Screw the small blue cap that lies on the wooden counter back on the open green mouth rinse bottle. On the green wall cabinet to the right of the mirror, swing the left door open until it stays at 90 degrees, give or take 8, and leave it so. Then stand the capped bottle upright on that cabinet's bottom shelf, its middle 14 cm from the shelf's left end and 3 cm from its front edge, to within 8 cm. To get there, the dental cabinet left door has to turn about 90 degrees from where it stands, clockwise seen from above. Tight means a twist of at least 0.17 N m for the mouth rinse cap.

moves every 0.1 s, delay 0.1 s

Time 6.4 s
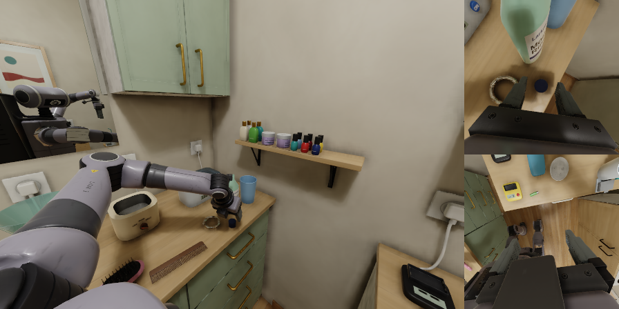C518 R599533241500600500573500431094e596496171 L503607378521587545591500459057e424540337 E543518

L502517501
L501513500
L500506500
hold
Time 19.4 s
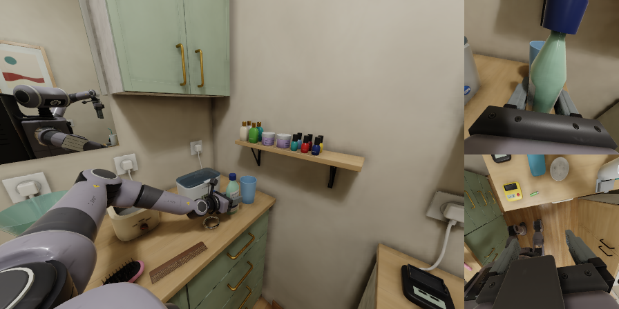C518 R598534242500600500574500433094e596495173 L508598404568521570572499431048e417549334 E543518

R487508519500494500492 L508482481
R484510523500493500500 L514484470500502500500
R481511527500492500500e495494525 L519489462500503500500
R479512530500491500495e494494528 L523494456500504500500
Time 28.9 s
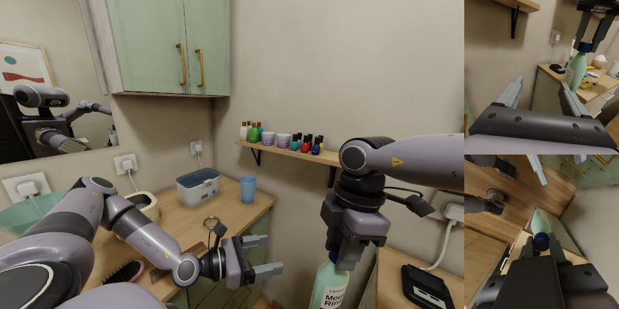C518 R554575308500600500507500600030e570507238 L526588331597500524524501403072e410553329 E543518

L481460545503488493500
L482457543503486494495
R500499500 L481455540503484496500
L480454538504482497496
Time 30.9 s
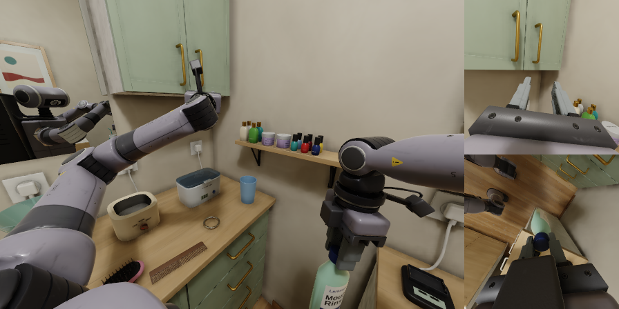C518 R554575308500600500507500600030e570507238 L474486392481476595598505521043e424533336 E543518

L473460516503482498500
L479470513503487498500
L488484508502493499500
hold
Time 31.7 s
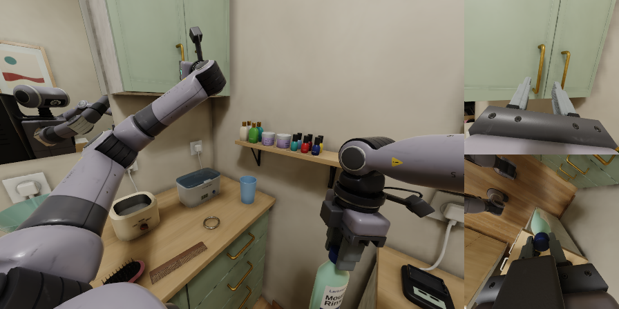C518 R554575308500600500507500600030e570507239 L464470399457474587590500544043e431527337 E543518

L487493520500498500500
L486492522500498500489
L486493522
L488494520500499500500
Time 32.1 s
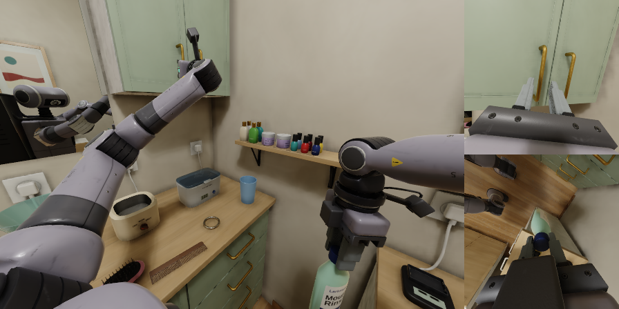C518 R554575308500600500507500600030e570507238 L458468408455474586588500547032e432527337 E543518

L491495516
L494496511
L497498505
L499500502501500500497
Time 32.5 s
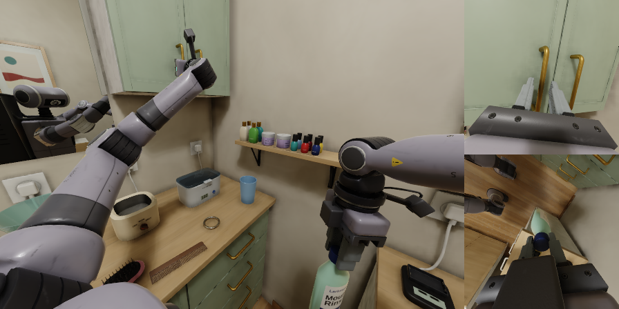C518 R554575308500600500507500600030e570507238 L455466414454475585588500547032e433526337 E543518

L500500500
L500500500500500500500
L500500499500500500468
hold
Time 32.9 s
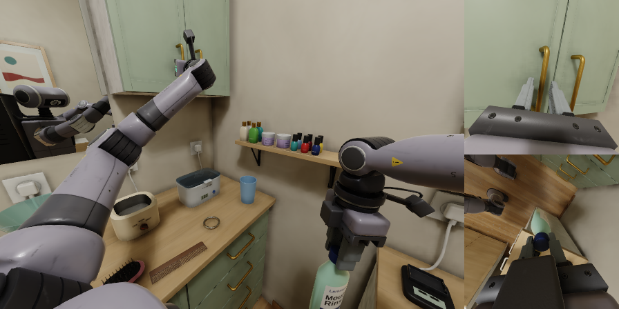C518 R554575308500600500507500600030e570507238 L455466414454474585588500547021e433526337 E543518

L501500500
hold
hold
hold
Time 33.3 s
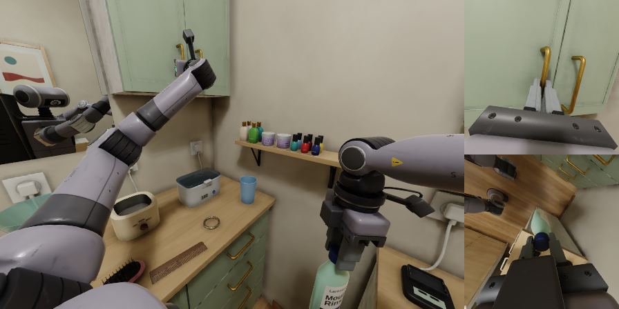C518 R554575308500600500507500600030e570507238 L455466414454474585588498547010e433526337 E543518

hold
hold
hold
hold
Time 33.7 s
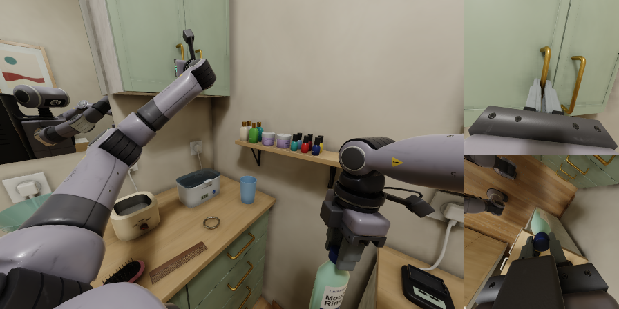C518 R554575308500600500507500600030e570507239 L455466414454474585588498547010e434526337 E543518

L502500500
hold
hold
L505500496499502502500
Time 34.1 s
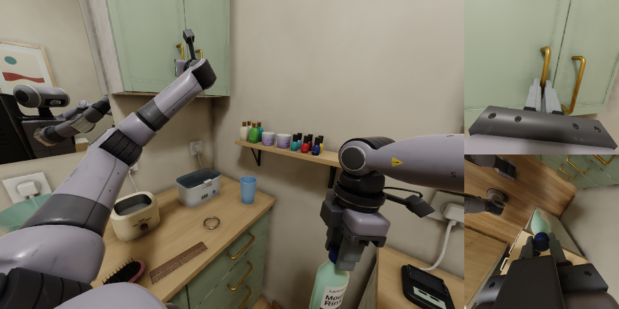C518 R554575308500600500507500600030e570507239 L455466414454474585588498547010e434526337 E543518

L509500491499504502500
L515500482499506502500e491499497
L520500472499508502500
L522500464499510502500
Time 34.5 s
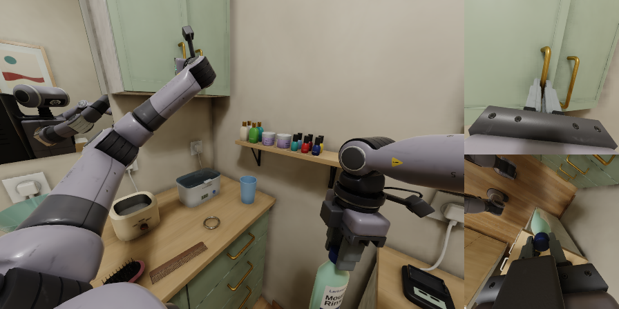C518 R554575308500600500507500600030e570507239 L459466407461475588592498540010e431526337 E543518

L521500460500512502500
L518500458500513502500
L515499456500513503500
L511499455500513502500
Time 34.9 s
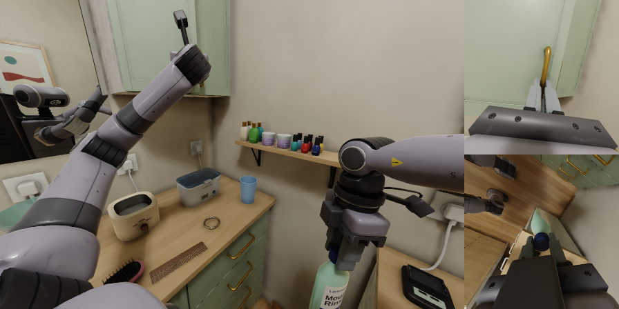C518 R554575308500600500507500600030e571507239 L465466390477475594597498524010e425528335 E543518

L507499454500513502500
L503499453501513502500
L499499453501513502500
L495498454501513502500
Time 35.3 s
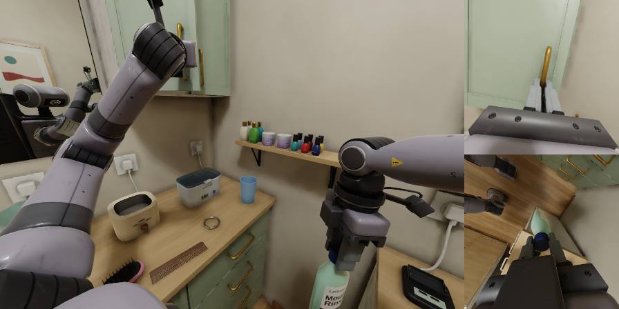C519 R554575308500600500507500600030e571507238 L464466371494475597600498506010e417530331 E543518

L491498455501513502500
L487498456501513502500
L484497458501513501500
L482497462502512501500
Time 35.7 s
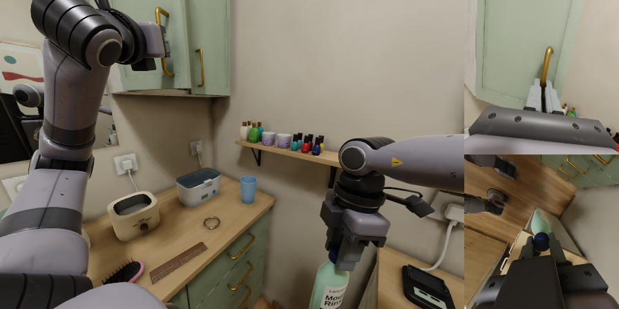C519 R554575308500600500507500600030e571507238 L456466355512476596599499488010e409533327 E543518

L480497465502511501500
L482496470502509501500
L486496477502507501500
L494496485502505500500
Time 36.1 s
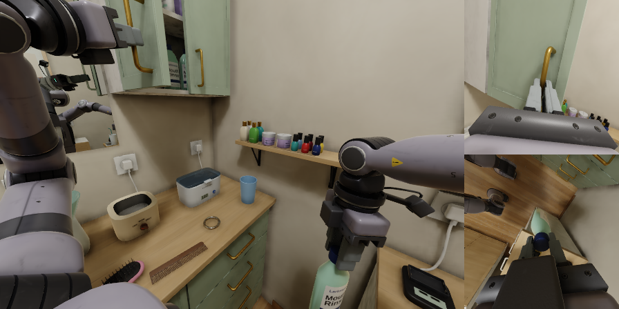C519 R554575308500600500507500600030e571507238 L448466345524476594597499475010e403537323 E543518

L500496490
hold
hold
L501499498500500500500
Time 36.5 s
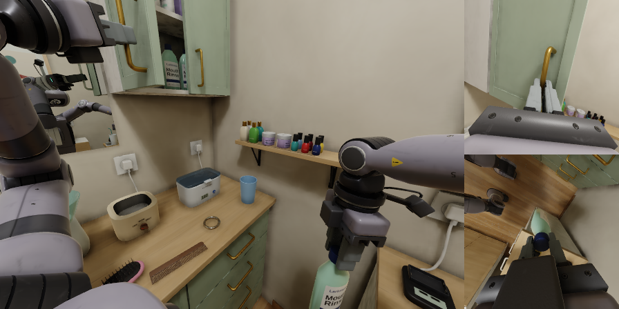C519 R554575308500600500507500600030e571507238 L447467344525476594597499474010e403538322 E543518

hold
hold
L501499497
L500500499
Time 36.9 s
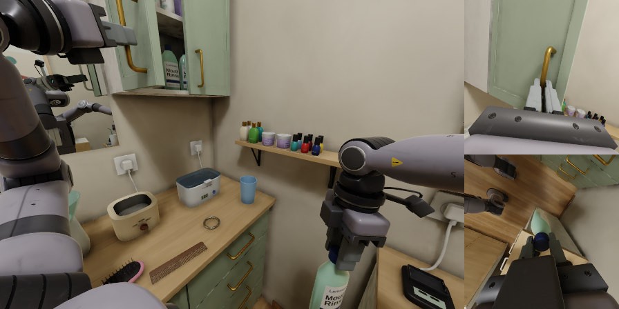C519 R554575308500600500507500600030e570507238 L447467345525476594597499474010e402538322 E543518

hold
hold
hold
L500500500
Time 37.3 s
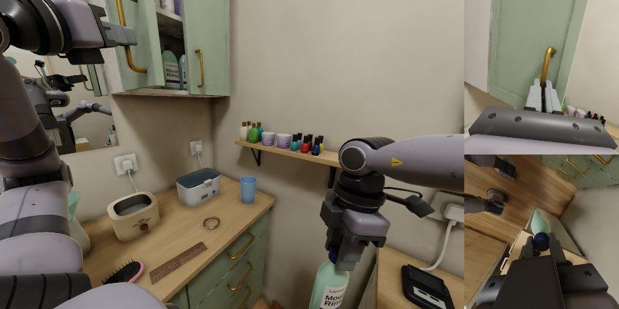C518 R554575308500600500507500600030e570507238 L447467345525476594597499474010e402538322 E543518

hold
hold
hold
L500500500500500500528
